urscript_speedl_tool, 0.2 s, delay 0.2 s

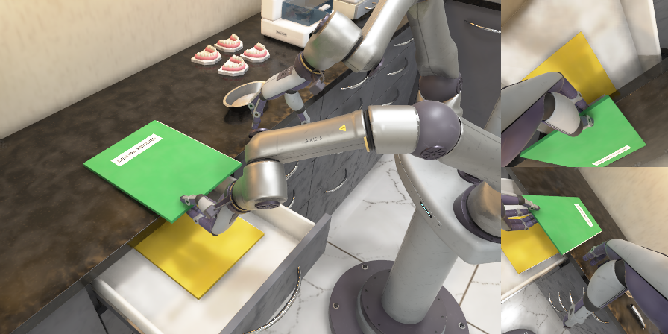R 75 565 786, 13 99 6, -94 11 32, 106, tips 16 -13 136, 28 115 137, 6 115 138, -18 116 134. L -134 669 626, -78 20 59, -15 -98 13, 3, tips 17 -38 137, 23 -57 139, 5 -58 137, -12 -58 134. Camera 1592, 0 66 75, 100 0 0

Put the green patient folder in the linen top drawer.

speedl(in_tool([0.000, 0.000, 0.000, 0.00, 0.00, 0.00]), a=5) # right
rq_move(0) # right
set_thumb([0.000, 0.000, 0.000]) # right
set_index([0.000, 0.000, 0.000]) # right
set_middle([0.000, 0.000, 0.000]) # right
set_ring([0.000, 0.000, 0.000]) # right
speedl(in_tool([0.012, 0.131, -0.143, 0.06, -0.04, -0.03]), a=5) # left
rq_move(255) # left
set_thumb([0.000, 0.000, 0.000]) # left
set_index([0.000, 0.000, 0.000]) # left
set_middle([0.000, 0.000, 0.000]) # left
set_ring([0.000, 0.000, 0.000]) # left
